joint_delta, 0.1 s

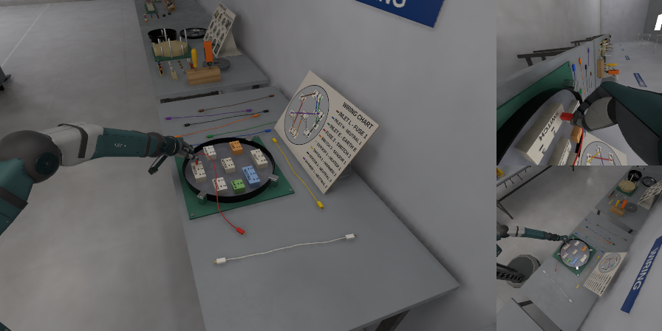R joints 50 63 63 0 -56, 553 -626 83, -10 -66 -74, 99 -15 0, 0, tips 14 44 124, 16 58 125, 6 44 65. Torso joints 626. Base. Camera -299 -409 766, 68 -35 -65, -46 -89 0

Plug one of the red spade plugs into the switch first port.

R500513489502500501t502513495i502488496m500501498 B500500500
